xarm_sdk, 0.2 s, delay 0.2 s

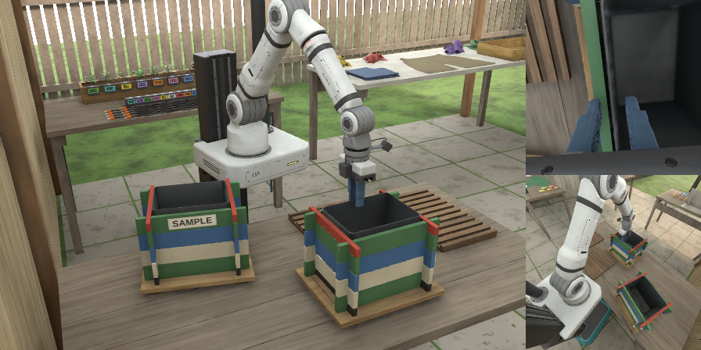R 596 14 241, 4 -1 -100, 98 -19 4, 24. Base. Camera 1488 -856 880, -77 49 -41, 55 83 -3
arm.set_servo_cartesian([596.0, 13.8, 241.3, 177.5, 0.0, 79.2])
arm.set_gripper_position(183)
base.move(0.0, 0.0, 0.0)

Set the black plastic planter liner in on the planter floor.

arm.set_servo_cartesian([594.7, 13.9, 256.1, 177.5, 0.0, 79.2])
base.move(-0.2, 0.0, 0.0)
